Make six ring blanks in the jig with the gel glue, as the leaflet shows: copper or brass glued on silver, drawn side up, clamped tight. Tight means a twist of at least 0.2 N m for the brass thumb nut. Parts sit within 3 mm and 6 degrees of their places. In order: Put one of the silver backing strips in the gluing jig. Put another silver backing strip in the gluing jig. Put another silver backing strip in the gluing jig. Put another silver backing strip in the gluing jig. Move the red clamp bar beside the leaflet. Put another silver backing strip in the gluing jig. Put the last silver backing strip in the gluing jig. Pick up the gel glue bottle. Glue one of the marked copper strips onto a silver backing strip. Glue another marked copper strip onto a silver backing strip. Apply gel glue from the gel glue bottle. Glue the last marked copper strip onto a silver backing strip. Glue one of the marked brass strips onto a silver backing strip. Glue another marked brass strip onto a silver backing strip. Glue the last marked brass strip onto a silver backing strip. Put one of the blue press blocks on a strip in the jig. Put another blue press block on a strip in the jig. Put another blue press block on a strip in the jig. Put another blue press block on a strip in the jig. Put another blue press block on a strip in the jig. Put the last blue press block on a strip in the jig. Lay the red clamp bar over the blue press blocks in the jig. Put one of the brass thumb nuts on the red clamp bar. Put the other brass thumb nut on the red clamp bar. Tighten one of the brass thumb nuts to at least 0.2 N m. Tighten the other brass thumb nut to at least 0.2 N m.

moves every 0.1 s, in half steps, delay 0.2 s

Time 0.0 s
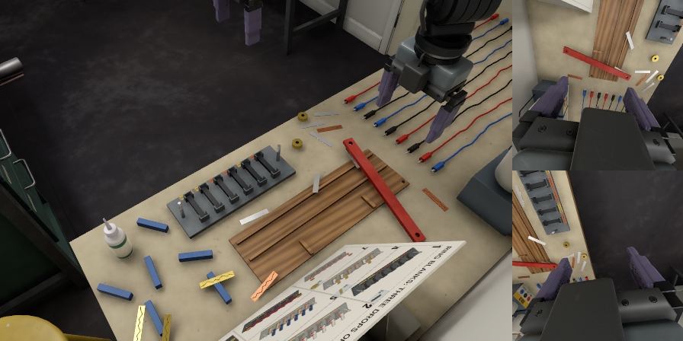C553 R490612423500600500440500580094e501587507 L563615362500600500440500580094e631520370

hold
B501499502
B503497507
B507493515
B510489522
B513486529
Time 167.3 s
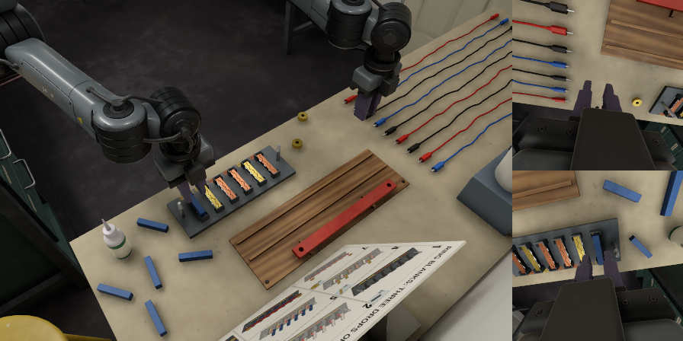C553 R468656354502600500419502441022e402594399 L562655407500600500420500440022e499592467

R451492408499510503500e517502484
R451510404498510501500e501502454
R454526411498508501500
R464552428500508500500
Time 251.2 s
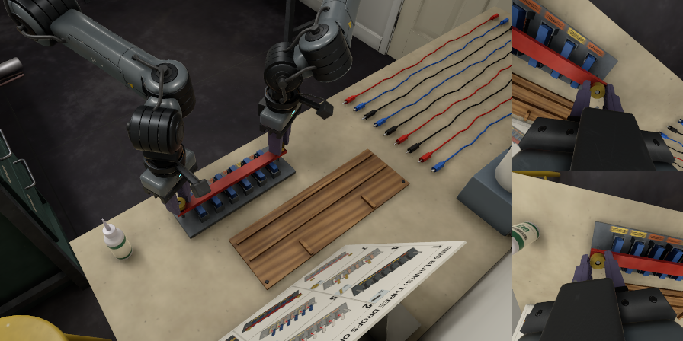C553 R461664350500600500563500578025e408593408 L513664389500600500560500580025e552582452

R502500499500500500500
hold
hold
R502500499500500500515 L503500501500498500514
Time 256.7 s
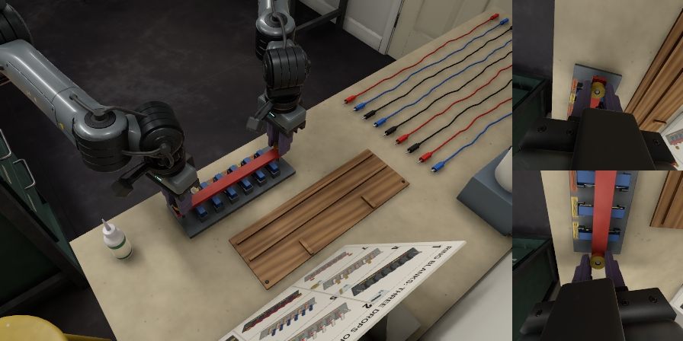C553 R462664350500600500564500423025e391593390 L513664389500600500550500414023e507591478

R500500500500608500500 L503500501502606499500
R500500500499608498500 L503500501500604500500
R500500500499610498500 L503500501500604500500e521502488
R501500502500610500500 L503500501500604500500
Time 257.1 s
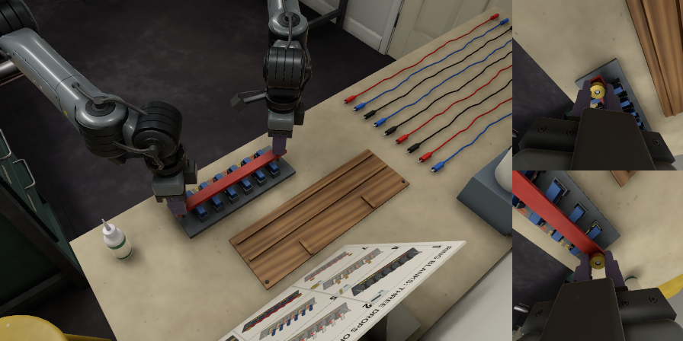C553 R462664350500600500486500401025e390593398 L513664389500600500473500404023e510591477

R501500502502608499500 L503500501499604498500
R501500502502608499500 L502500499499604498500
R501500502500608500500 L502500499500604500500
R501500502500608500500 L502500499500604500500
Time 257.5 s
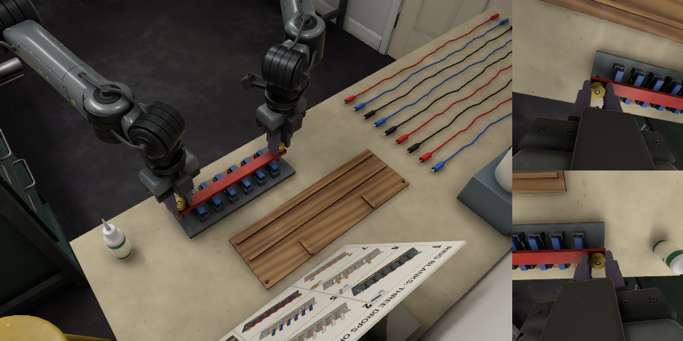C553 R462664350500600500417500444025e390593403 L513664389500600500412500452023e515591474

R501500502500610500500 L502500499499606498500
R501500502499610498500 L502500499499606498500
R503500501499608498500 L502500499499604498500e560496467
R503500501502608499500 L502500499499604498500
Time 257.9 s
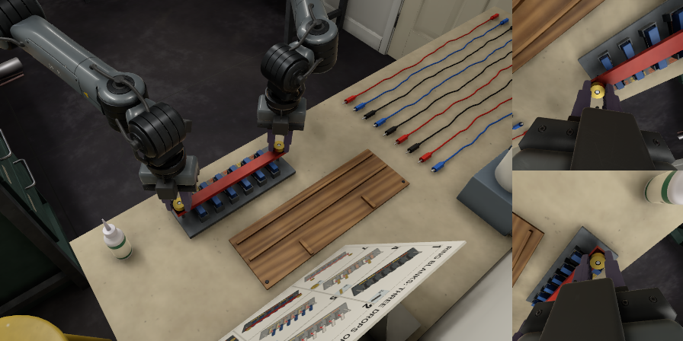C553 R461664350500600499403500524025e391593405 L513664389500600500404500529023e522592469

R503500501502610499500 L502500499499606498500
R503500501499610498500 L502500499499606498500
R503500501499608498500 L502500499500604500500
R503500501500608500500 L502500499500604500500
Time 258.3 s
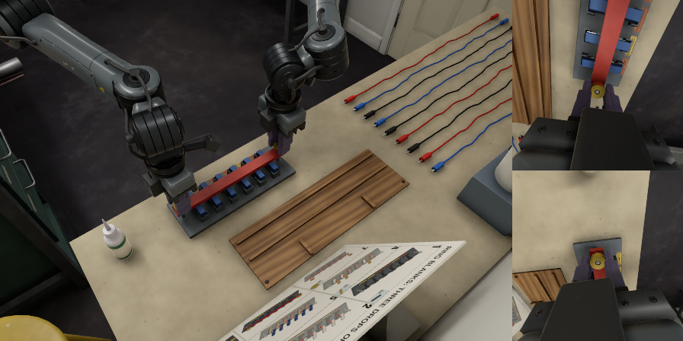C553 R461664350500600500453500588025e395593406 L513664389500600500454500589023e537589461

R503500501500608500500 L502500499499604498500
R503500501499608498500 L503500501499604498500
R503500501499610498500 L503500501500606500500
R503500501501586497500e543494518 L503500501500582500500
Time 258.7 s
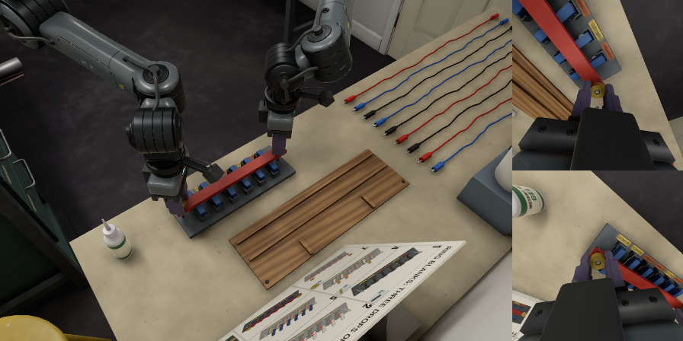C553 R461664350500600500532501595025e403593407 L513664389500600500530500595023e549584454

R503500501502540499500 L503500501500538500500
hold
R503500501500500500500
hold
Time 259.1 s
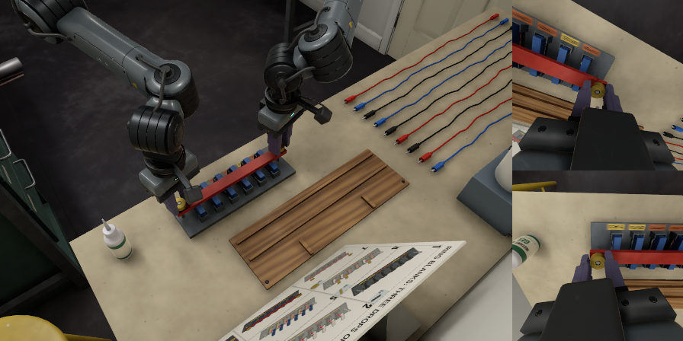C553 R461664350500600500566500575025e409593409 L513664389500600500563500578023e553582451

hold
R502500499500500500515 L503500501500500500514
R503500501500500500509 L503500501500500500511
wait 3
R499500498
R499500498500474500500 L497500499500476500500
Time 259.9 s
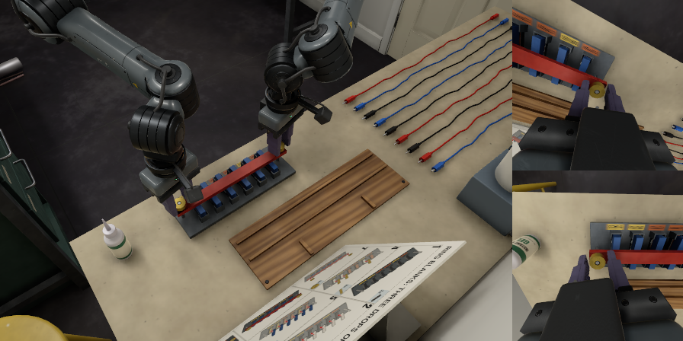C553 R462664351500600500566500575034e409593409 L513664389500600500563500578034e553581451

R499500498500430500500 L497500499500434500500
R497500499500402500500 L498500501500406500500e458522529
R498500501500392500500 L498500501500398500500
R501500502499392498500 L500502500500398500500
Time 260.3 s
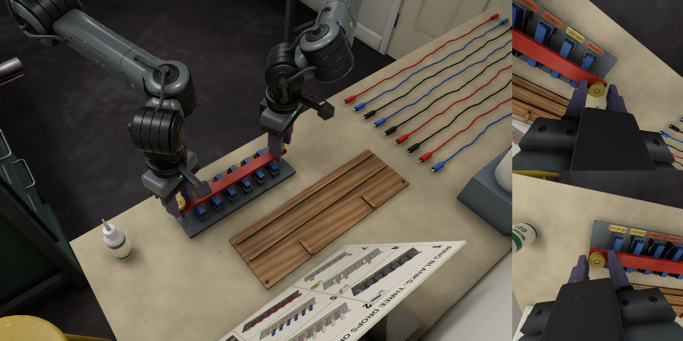C553 R462664350500600500536500593034e403593406 L513664389500600500534500594034e548584455

R501500502501392497500 L502500499499398498500
R500500500500392500500 L500500500499396498500
R500500500500392500500 L498500501500396500500
R500500500500394500500 L500500500500396500500
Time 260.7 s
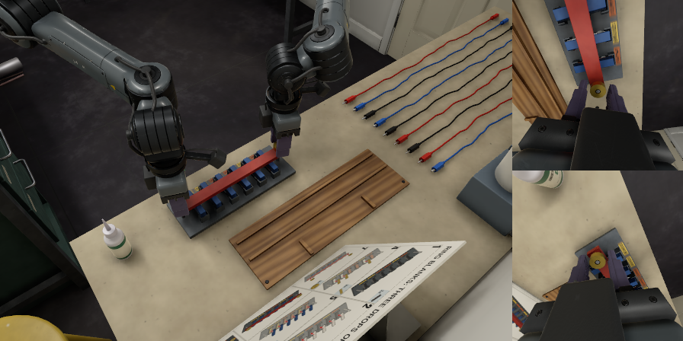C553 R462664350500600500455500589034e395593405 L513664389500600500457500590034e537589461

R500500500502394499500 L500500500500398500500
R500500500502392499500 L500500500500398500500
R500500500500392500500 L500500500499398498500
R500500500500392500500 L500500500499398498500
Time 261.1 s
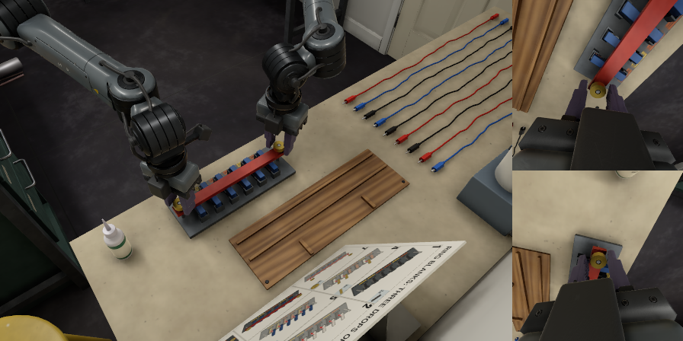C553 R462664350500600500404500527034e392593405 L513664389500600500405500532034e522592468

R500500500500392500500 L500498500500398500500
R500500500500394500500 L501498497500398500500
R500500500502394499500 L499500498499398498500
R502500499502392499500 L500500500499398498500
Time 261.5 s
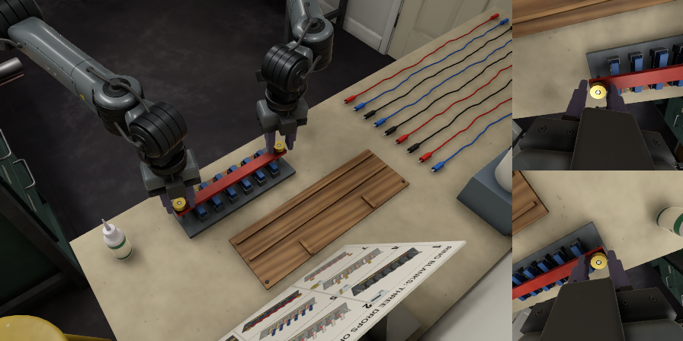C553 R462664350500600499415499447034e389593402 L513664389499600500411500455034e513592474

R502500499500392500500 L501500502499398498500
R497500499500392500500e502500471 L499500498499398498500
R500500500500392500500 L501498497499398498500
R500500500500392500500 L500500500498398501500
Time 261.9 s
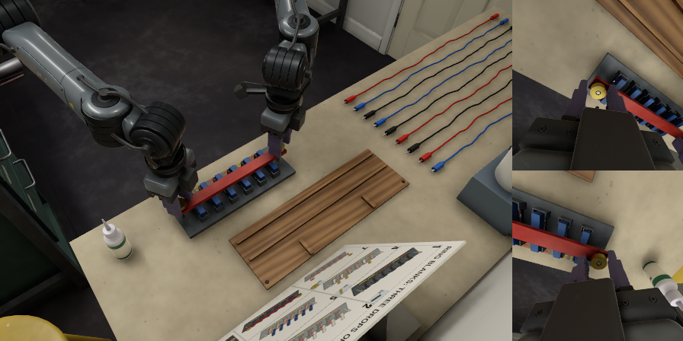C553 R462664350500600499483499401034e390593398 L513664389500600501470501405034e510591477

R501500502503394501500 L499500503498398501500
R500500500501394502500 L500500500499398498500
R502500499500392500500 L502500499501398497500
R499500498500392500500 L502500499500398500500
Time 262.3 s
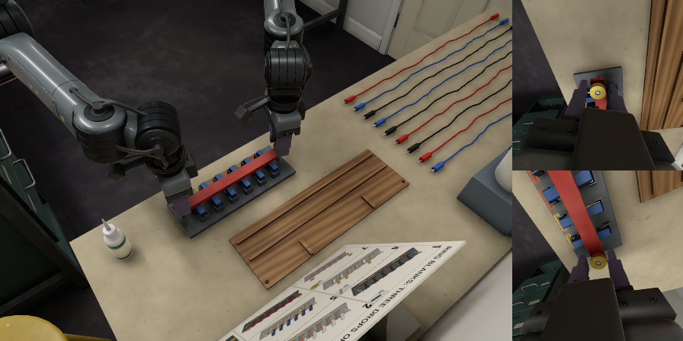C553 R462664351500600500561500421034e390593389 L513664389500600500547500412034e507591477

R500500500502394499500 L499500498500398500500
R500500500503418501500 L500500500500422500500e498502495
R499500498501462502500 L500500500499464498500
R502502504
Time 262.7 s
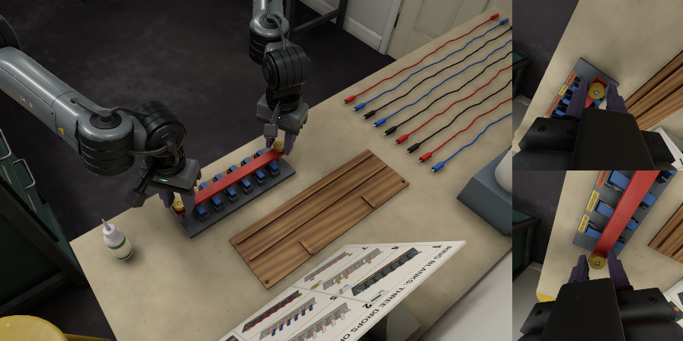C553 R462664350500600499599500490034e389590376 L513664389500600500595500469034e504591476

L500500500500500500500
hold
hold
R500500500500500500466 L500500500500500500466
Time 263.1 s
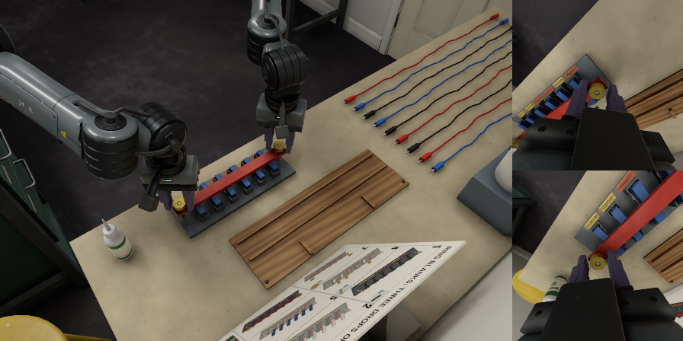C553 R462664350500600500600500499034e389590375 L513664389500600500598500478034e505591476

hold
hold
hold
hold
hold
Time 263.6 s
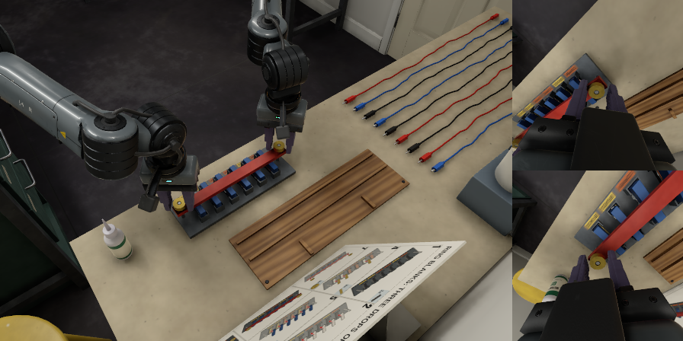C553 R462664350500600500600500499026e389590375 L513664389500600500598500478033e505591476

hold
hold
R502500499500524500500 L502500499500524500500
R502500499499570498500 L502500499500566500500
R502500499499600498500 L502500499500594500500
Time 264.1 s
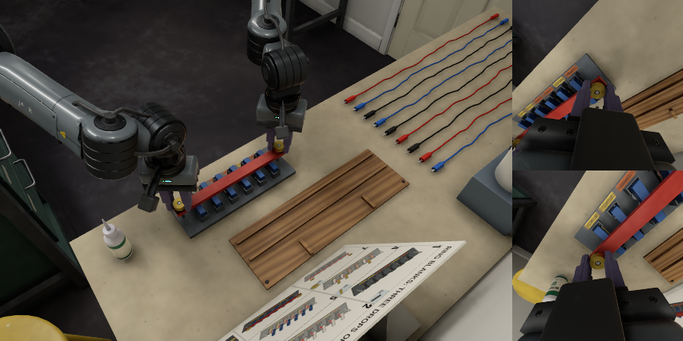C553 R461664350500600500600500497025e390591376 L513664389500600500597500476025e505591476

R502500499500608500500 L502500499500604500500
R503500501502608499500 L502500499500604500500
R503500501499608498500 L502500499500604500500
R503498501500608500500 L502500499500606500500
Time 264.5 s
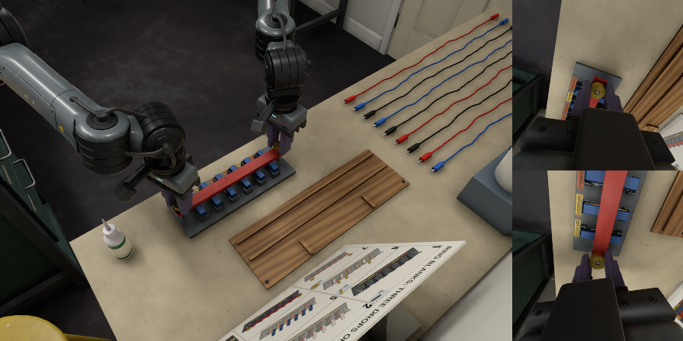C553 R462664350500600500571500430024e391593390 L513664389500600500558500419025e507591477

R503498501500610500500 L500500500500606500500
R503498501499610498500 L500500500500604500500
R503498501499608498500 L500500500500604500500
R503498501499608498500 L500500500500604500500e527502486
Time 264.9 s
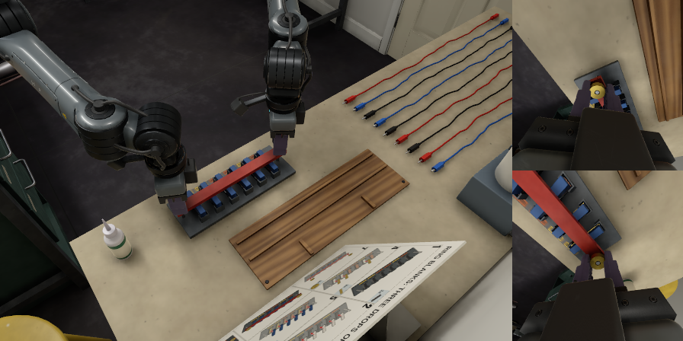C553 R462664350500600500496500400023e390593398 L513664389500600500482500402025e510591477

R503498501499608498500 L501500502500602500500
R503500501499608498500 L501500502500602500500
R503500501499610498500 L503500501499604498500
R503500501499608498500 L503500501499604498500
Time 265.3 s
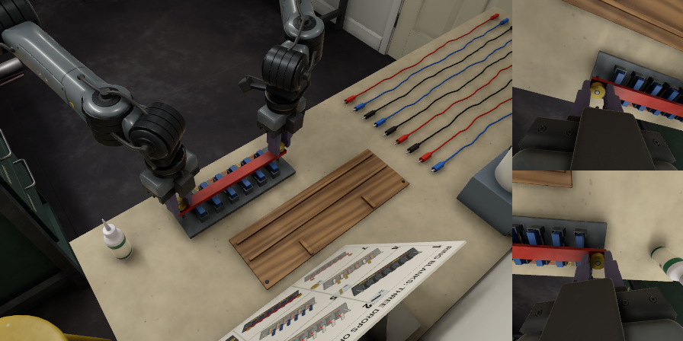C553 R462664350500600500424499435023e390593402 L513664389500600500417500444025e515591473

R503500501501608497500 L503500501500602500500
R503500501499608498500 L503500501502602499500
R503498501499608498500 L503500501501604497500
R503498501499608498500 L503500501499602498500e570490465
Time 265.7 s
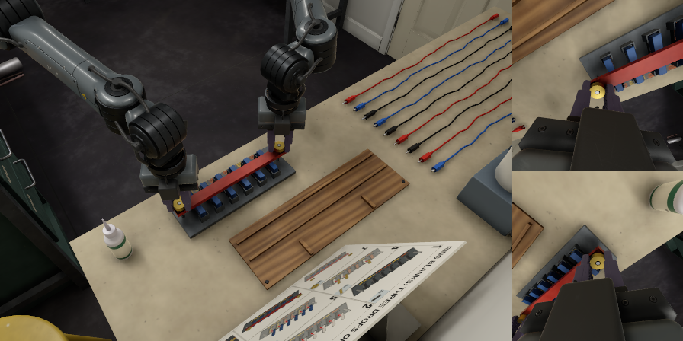C553 R461665350500600500401500514023e391593405 L513664389500600500402500520025e523591468

R503500501499608498500 L503500501500602500500
R503500501499608498500 L503500501499602498500
R503500501499608498500 L503500501499602498500
R503500501499608498500 L503500501500602500500
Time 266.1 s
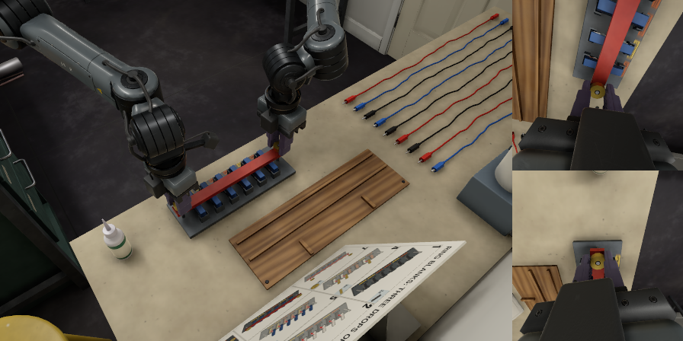C553 R461665350500600500443500582023e395593406 L513664389500600500446500584025e538589461

R503500501499610498500 L503500501500604500500
R503500501499610498500 L503500501499602498500
R503500501499608498500e549494518 L503500501499602498500
R503500501499582498500 L503500501499580498500
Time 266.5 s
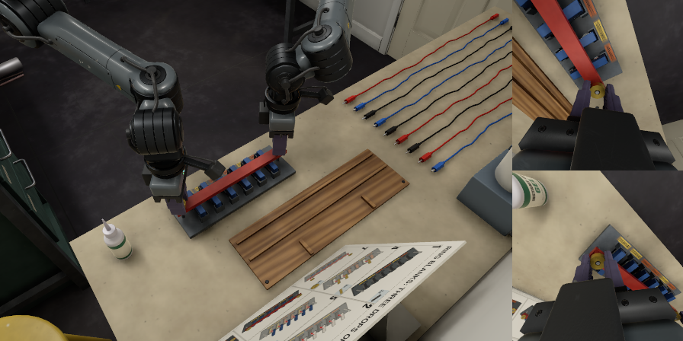C553 R461665350500600500523500597023e404593408 L513664389499600500522500598025e550583454

R503500501500540500500 L503500501500538500500
hold
hold
hold
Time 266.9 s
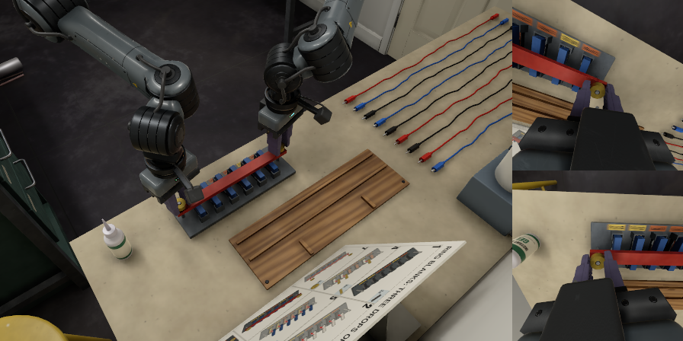C553 R461665350500600500566500575023e409592410 L513664389500600500564500577025e554581451

hold
hold
R504498500
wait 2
R504498500500500500515 L503500501499498498515
R504498500500500500511 L503500501499498498509
hold
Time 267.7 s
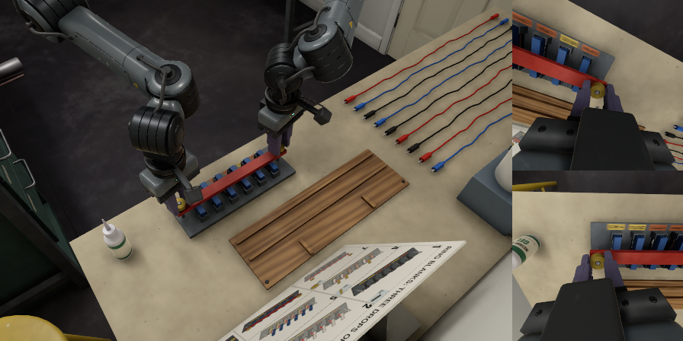C553 R461665350500600500566500575023e410592410 L513664389500600500564500577025e554581451

hold
hold
L499500498
R498502501500474500500 L497500499500476500500
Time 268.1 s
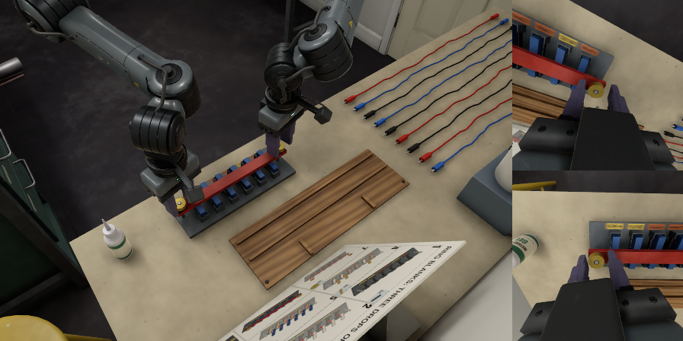C553 R462664350500600500566500575034e410592409 L513664389500600500563500577034e554581451

R500502500500430500500 L499500498500434500500
R498500501500402500500 L498500501500404500500e460524529
R497498499500392500500 L500500500500396500500
R498500501500392500500 L500502500500396500500
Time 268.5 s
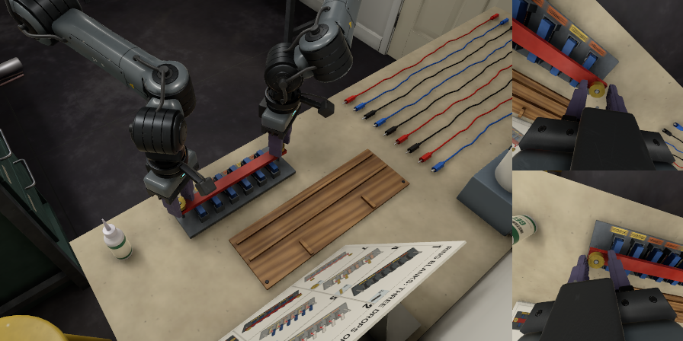C553 R462664350500600500527500596034e403593407 L513664389500600500525500597034e549584454

R500500500502392499500 L502500499500398500500
R500500500502392499500 L500500500500398500500e438522534
R502500499499394498500 L500500500500396500500
R500500500499394498500 L498500501500396500500
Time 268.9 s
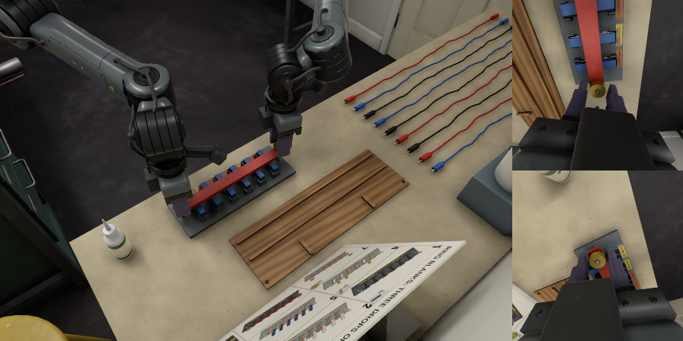C553 R462664350499600500446500584034e396593405 L513664389500600500448500586034e537589461

R500500500500392500500 L500500500499398498500
R500500500500392500500 L500500500499398498500
R500500500502392499500 L500500500500398500500
R501500502502394499500 L500500500500398500500
